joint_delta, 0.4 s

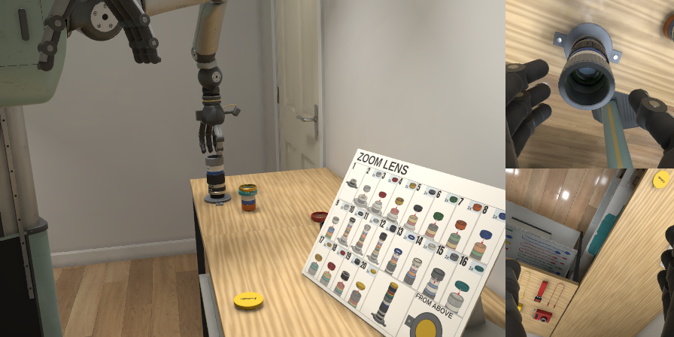R joints 135 -2 -116 81 -71 48 81, 514 45 1348, 0 0 -100, 0 100 0, 126, tips 0 -75 145, 23 74 147, 0 74 147, -23 74 147. L joints -16 106 -122 93 48 13 -105, -128 679 1018, 0 -1 -100, 96 -30 0, 72, tips 0 46 144, 23 -44 146, 0 -44 146, -23 -44 146. Torso joints 920. Base. Camera 1231 -270 1363, -75 61 -24, 64 77 -5

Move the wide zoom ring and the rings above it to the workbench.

R500500500501500500500500 L500496505499494495500501t500500500i500500500m500500500r500500500 B500500500
